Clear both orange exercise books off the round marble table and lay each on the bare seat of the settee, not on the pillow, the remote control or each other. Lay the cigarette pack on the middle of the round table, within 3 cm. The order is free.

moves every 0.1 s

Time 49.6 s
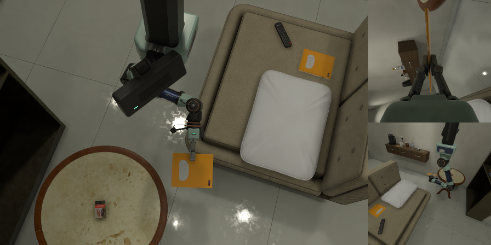C571 R517899348500536407499593536005e447872433

R557493523509475500500
R556494527508475501500
R554495531508476502500
R552497535508477502500
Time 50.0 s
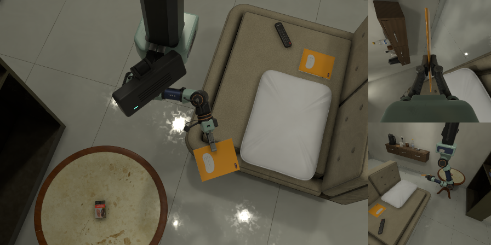C571 R540896359530547417483588544005e448874423

R551499538507477503500
R547500541506477503500
R543501543506478503500
R541502546505478504500
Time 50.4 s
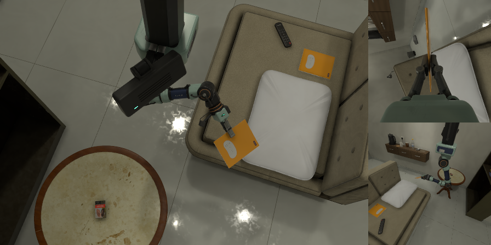C571 R560896376552556435465583544005e455878415

R539504547505479504500
R534505545504481504500
R529504540503483503500
R520503529502488502500
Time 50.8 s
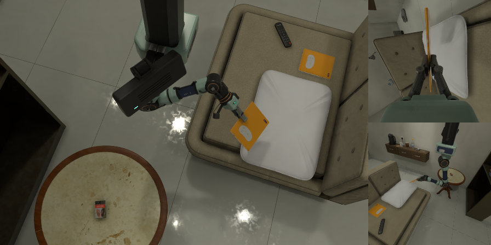C571 R574897395564562454449578536005e464881411

R513503518502492501500
R506502509
hold
R500500500
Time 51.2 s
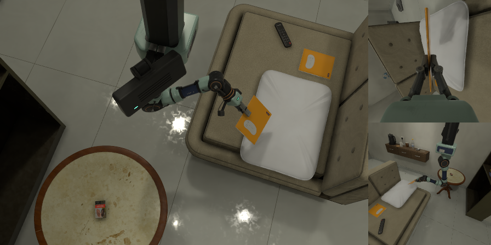C571 R578898400566564460446577533005e467882411

hold
B499500500
B492501500
B479503500
B465504500
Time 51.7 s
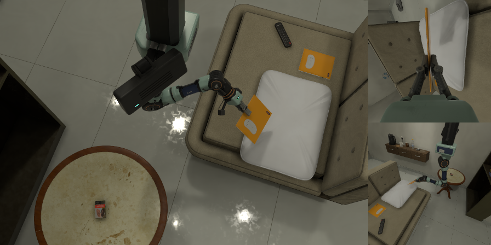C571 R579898402566564460446577533005e468882414

B452505500
B443506501
B440507501
B441507500
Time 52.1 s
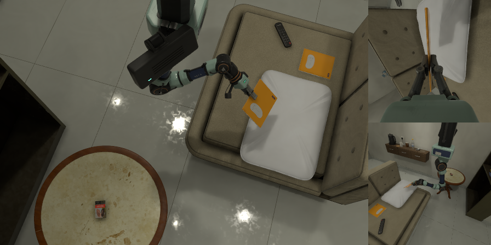C571 R588898425566564460446577533005e477882435

B446506500
B455505500
B467503500
B482502500
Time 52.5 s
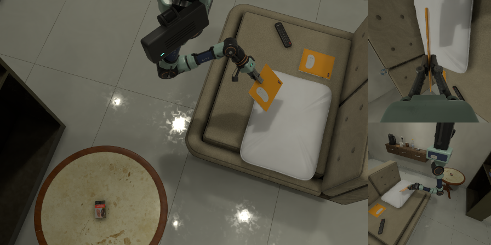C571 R596898444566564460446577534005e485882454

hold
hold
hold
hold
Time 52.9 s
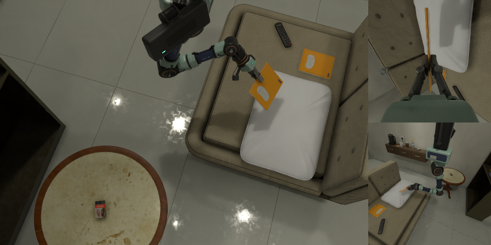C571 R596898444566564460446577533005e485882455

hold
hold
hold
R504501509500497500500
